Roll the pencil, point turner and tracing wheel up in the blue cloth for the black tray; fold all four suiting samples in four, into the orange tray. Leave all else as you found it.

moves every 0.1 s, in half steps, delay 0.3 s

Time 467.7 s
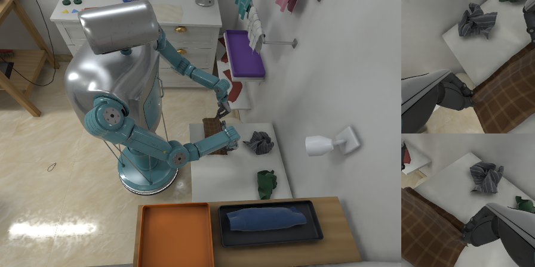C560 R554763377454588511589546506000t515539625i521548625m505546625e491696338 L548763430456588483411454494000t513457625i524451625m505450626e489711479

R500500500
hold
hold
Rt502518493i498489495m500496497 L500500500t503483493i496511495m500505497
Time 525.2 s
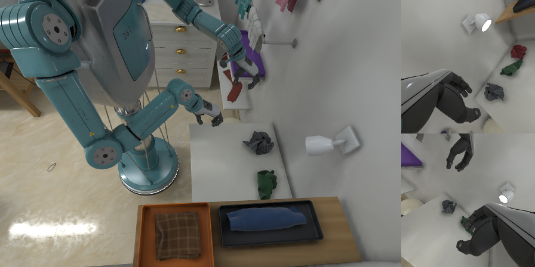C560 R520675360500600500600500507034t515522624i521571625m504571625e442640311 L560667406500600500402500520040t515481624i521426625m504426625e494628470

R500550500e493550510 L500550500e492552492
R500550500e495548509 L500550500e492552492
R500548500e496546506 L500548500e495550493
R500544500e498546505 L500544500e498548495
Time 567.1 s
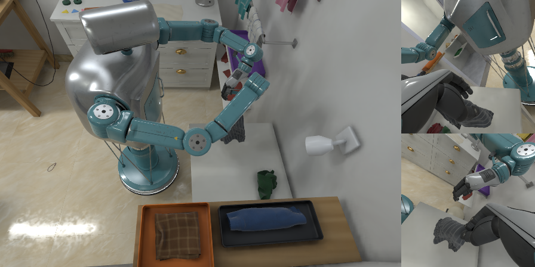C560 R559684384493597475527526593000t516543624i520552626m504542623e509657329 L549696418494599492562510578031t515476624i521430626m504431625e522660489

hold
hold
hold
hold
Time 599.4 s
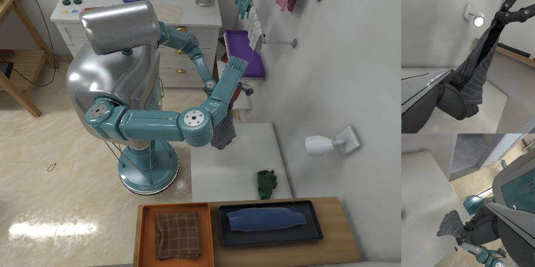C560 R546682386550585518420553473000t516543624i520552626m504543623e508630326 L535730392462539416409500541022t515472624i521435625m504435626e498690503

hold
L502498504
L504496509
L505496511
L504496509
L506496508e502488505
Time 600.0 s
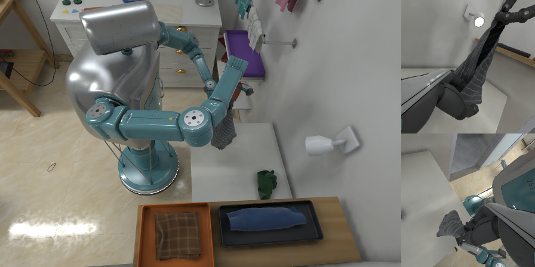C560 R546682386550585518420553473000t516543624i520552626m504543623e508630326 L535729393462539416409500541022t515472624i521435625m504435626e498690503

L506496508e502488505
L505496507e500494504
R500502500 Le499500503
hold
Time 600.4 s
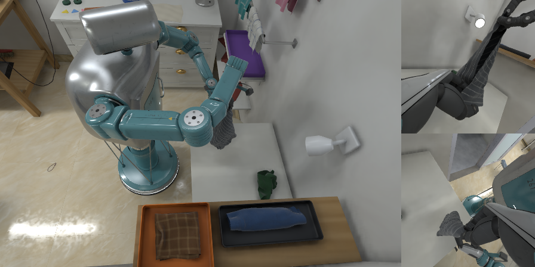C560 R546682386550585518420553473000t516543624i520552626m504543623e508630327 L536728395462539416409500541022t515472624i521435625m504435626e498688504

hold
hold
Lt500498500i500503500m500503500
Lt500495500i500505500m500506500
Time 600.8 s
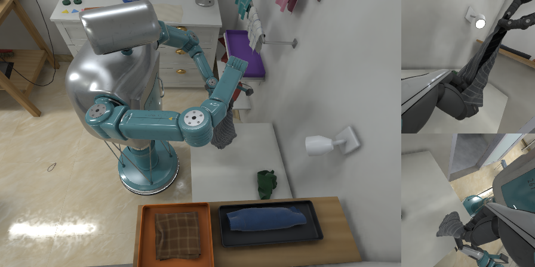C560 R546682386550585518420553473000t516543624i520552626m504543623e508630326 L536728395462539416409500541022t515472624i521435625m504435626e498688505

Li500506500
Lt500496500i500506500m500506500
Lt500496500i500506500m500506500
Lt500496500i500506500m500506500
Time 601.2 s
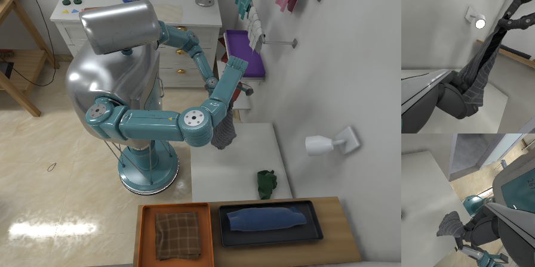C560 R546682386550585518420553473000t516543624i520552626m504543623e508630326 L536728395462539416409500541014t515468624i521439626m504440626e498688505

Lt500496500i500506499m500506499
Lt500496500i500506499m500506499
Lt500496500i500506499m500506500
Lt500496500
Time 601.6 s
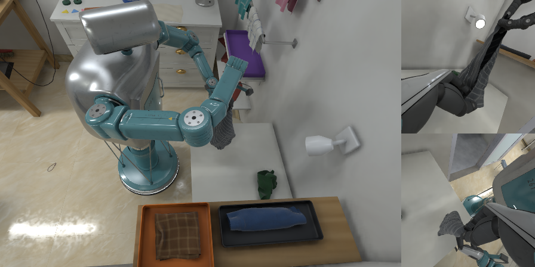C560 R546682386550585518420553473000t516543624i520552626m504543623e508630326 L536728395462539416409500541001t515464624i521447625m504447625e498688505

L502500499t500494500i500505499m500504500
Lt500496499i500502500m500502499
Lt501490497i499506498m500505498
Lt501483494i498511496m501508496
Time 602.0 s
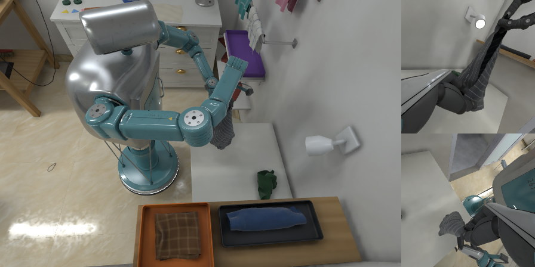C560 R546682386550585518420553473000t516543624i520552626m504543623e508630326 L536728395462539416409500541000t515463625i522449626m504450627e498689504

L503500501t502478492i498513495m501509496
hold
hold
hold
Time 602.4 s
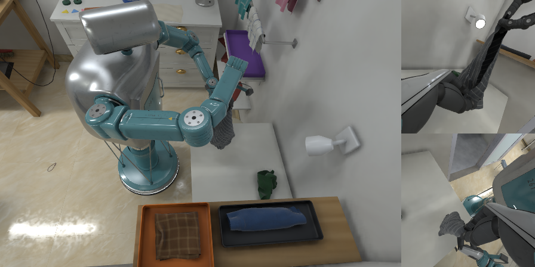C560 R546682386550585518420553473000t516543624i520552626m504543623e508630326 L537728395462539416409500541000t515462625i522451625m504454625e498689504

hold
L502500499
hold
hold
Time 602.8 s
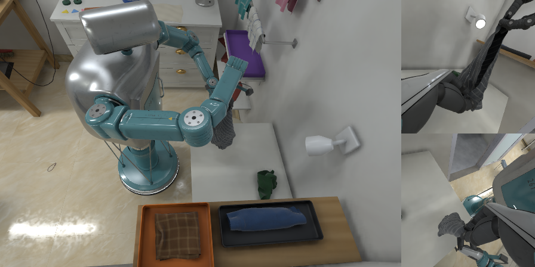C560 R546682386550585518420553473000t516543624i520552626m504543623e508630326 L537728395462539416409500541000t515462625i522452625m504454625e498689504

hold
hold
hold
hold
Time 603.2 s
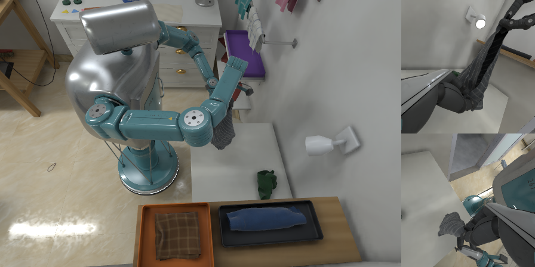C560 R546682386550585518420553473000t516543624i520552626m504543623e508630326 L537728395462539416409500541000t515462625i522452625m504454625e498689504

hold
hold
hold
hold
hold
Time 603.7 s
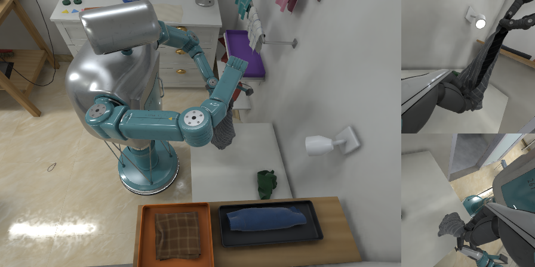C560 R546682386550585518420553473000t516543624i520552626m504543623e508630326 L537728395462539416409500541000t515462625i522452625m504454625e498689504

hold
R502502499499514503500 L502496504505502496500
R504504500500526504500 L506492508509504492500
R507504501501532506500 L507490510511506491500
R507504501501532506500 L507492510509506492500
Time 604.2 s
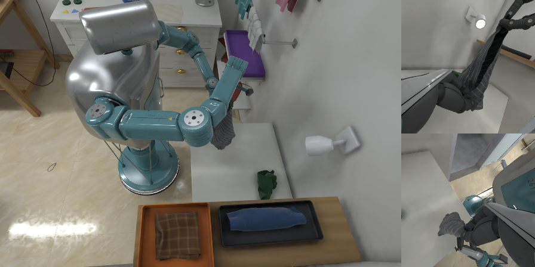C560 R546682386550585516418553476000t516543624i520552626m504543623e508630327 L537728396462540417409501542000t515462625i522452625m504454625e499688504

R505504502501532506500 L507490510509506492500
R505504502501532506500 L507490510509506492500
R507504501502534505500 L507490510511506491500
R507504501502534505500 L507492510511506491500
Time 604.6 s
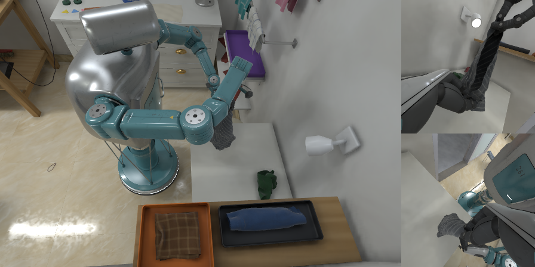C560 R547683385548587504413549496000t516543624i519552626m504542623e508632329 L539726398462549422411503546000t515462625i522452625m504454625e503681506

R507504501501532506500e500498509 L507492510509506492500
R507504501501532506500 L507492510509506492500
R507502501500532504500 L507490510511506491500
R509504500502532505500 L506490508511506491500
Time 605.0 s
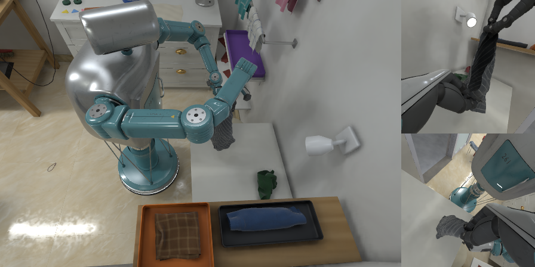C560 R549684385544590494412545518000t516543624i519552626m505542623e509633331 L540725400462557427413506550000t515462625i522452625m504454625e506674507

R509504500502532505500 L506492508509506492500
R507504501501532506500 L507492510509504492500
R507504501501532506500 L507492510511504491500
R506504499501534506500 L507490510511506491500
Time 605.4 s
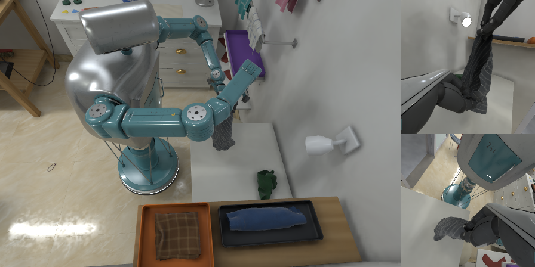C560 R550685385538591485417541538000t516543624i519552626m505542623e509634333 L541723402463565433416508554000t515462625i522452625m504454625e509668507

R508506499504534505500 L507490512509506492500
R511508500505532502500e499500492 L509490516509506492500
R511508500505532502500 L509490516511506491500
R511508500505532502500 L510490513511506491500
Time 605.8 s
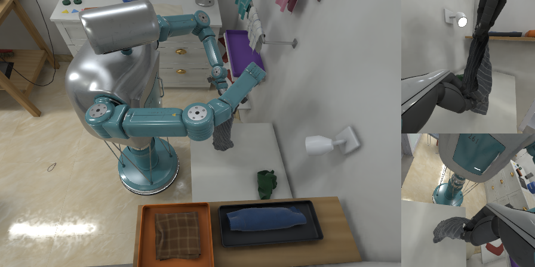C560 R551686385529593478427537558000t516543624i519552626m505542623e510635334 L543722405465572440419509557000t514462625i522452625m504454625e511661507

R510510498505532502500 L510490513509506492500
R510510498505532502500 L509490516510506493500
R508508499506532504500 L509488516511506491500e504470500
R508508499506532504500 L508490514511506491500
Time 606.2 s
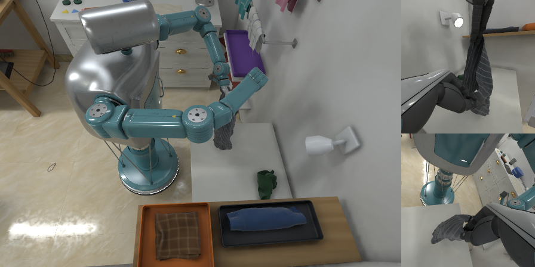C560 R553688385522594475442533575000t517543624i519552626m505542623e509636332 L545720408468578447422510562000t514462625i522452625m504454625e511656507

R511508500507532501500 L510490513509506492500
R511508500505532502500 L508490514509506492500
R510508498505534502500 L508490514511504491500
R510510498505534502500e497498484 L508490514511504491500
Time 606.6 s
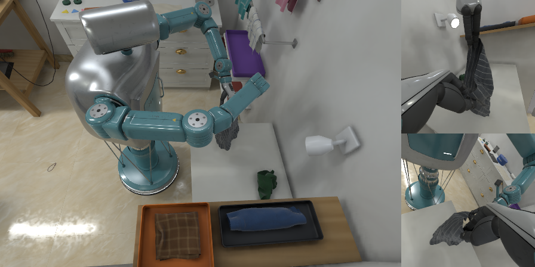C560 R555690384513596475464528589000t517543624i519552626m505542623e509638329 L548718412471585455425510566000t514462625i522452625m504454625e512651508

R510510498505532502500 L510488513509506492500
R510508498505532502500 L509490516509506492500
R508508499508532503500 L509490516511506491500
R510508498507532501500 L508492514512504493500
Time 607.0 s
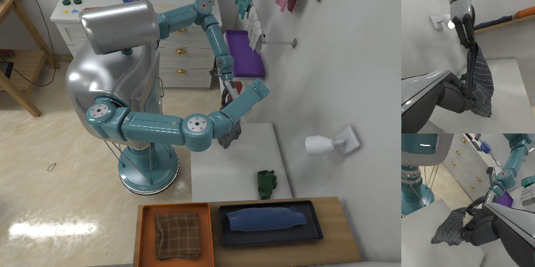C560 R557692384505597476486524596000t517542624i519552626m505541623e509638326 L550716416475589463429510569000t514462625i522452625m504454625e511648508

R510510498506532499500 L509490511508496494500
R508510499506534499500 L509490511505486498500
R507510497505534498500 L510490513505480498500e492488508
R507508497505534498500 L509490511505478498500
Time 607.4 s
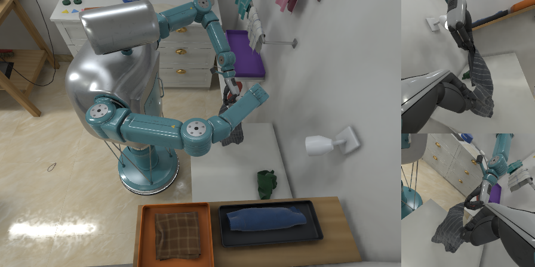C560 R559694384499598480509520598000t517542624i519552626m505541623e508639322 L552714419480593469429508570000t514462625i522452625m504454625e511644509

R507508497505534498500e494490481 L509490511505478498500
R508510499507534497500e491484480 L509490511505480498500
R509510496507534495500e495488485 L509490511505480498500
R507510497505532498500 L509492511505478498500
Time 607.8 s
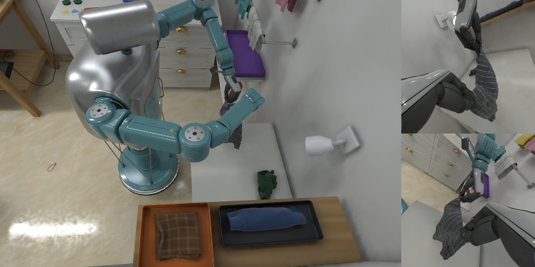C560 R560696384496599484530516594000t517542624i519553626m505541622e507639317 L554712421486594470420507560000t514462625i522452625m504454625e509643510

R507510497505534498500 L511490510505478498500
R507510497505534498500 L511490510505478498500
R508510499505534498500 L511490510505480498500
R508510499505534498500 L509492511505480498500
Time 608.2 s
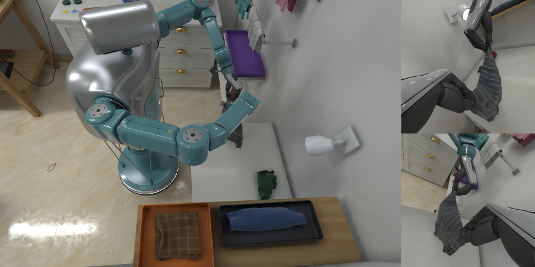C560 R562698383495599489553511584000t518542624i519552626m505541622e505637314 L556710423492596472412506547000t514462625i522452625m504454625e508644511

R507510497505534496500e495478498 L509492511505480498500
R507508497507534495500e496478500 L509490511505480498500
R505508498509534496500e496480500 L508490509505480498500
R505508496509534496500e498488501 L507494506506480499500
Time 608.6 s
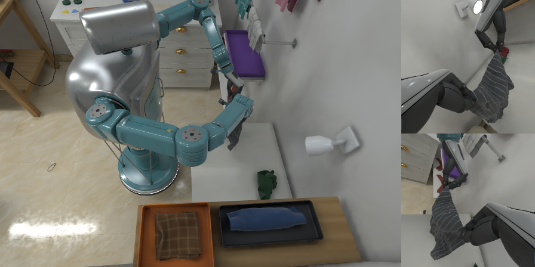C560 R563701383496600494572507569000t518542624i519553626m505540622e505634313 L558708426498597475406506533000t515462625i522452625m504454625e508644512

R505508496509534496500e496492495 L506496504506480499500
R505506496511534495500e497492497 L509494505505480498500
R505506496511534495500 L509492505504482498500
R505506496509532496500 L506494504504482498500
